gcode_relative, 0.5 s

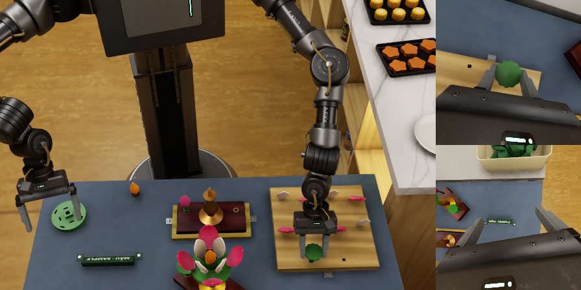R 569 -381 260, 50 0 -87, 0 -100 0, 110. L 722 267 50, 48 -12 -87, -23 -97 0, 49. Base. Camera 1326 -138 1382, -61 14 -78, 25 97 -2

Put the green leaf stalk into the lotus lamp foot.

T2 G91 G1 X-8.9 Y-7.4 Z69.2 A0.1 B-0.1 C0.1 S43.0
